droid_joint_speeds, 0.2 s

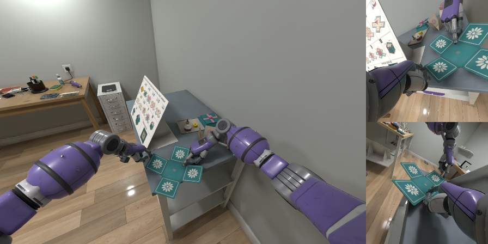R joints 60 36 -28 67 85 -78 -72, 525 -226 2, -4 10 -99, 26 96 9, 0, tips 32 78 95, 29 111 121, 5 40 64, -10 37 59. L joints 84 23 -69 73 62 -57 -5, 585 33 29, -7 8 -99, -65 75 11, 0, tips 32 -78 94, 28 -110 121, 5 -40 64, -9 -37 59. Torso joints 427. Base. Camera 169 -29 543, 76 -27 -60, -34 -94 0

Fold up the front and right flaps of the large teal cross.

[0.00, 0.00, 0.00, 0.00, 0.00, 0.00, 0.00, 1.00, 0.000, 0.000, 0.000, -0.003, -0.006, 0.001, 0.000, 0.000, 0.000, 0.000, 0.000, 0.000, 0.09, 0.03, 0.02, 0.37, -0.12, -0.24, 0.36, 1.00, 0.000, 0.000, 0.000, 0.000, 0.000, 0.000, 0.000, 0.000, 0.000, 0.000, 0.000, 0.000, 0.000, 0.000, 0.000, 0.00]
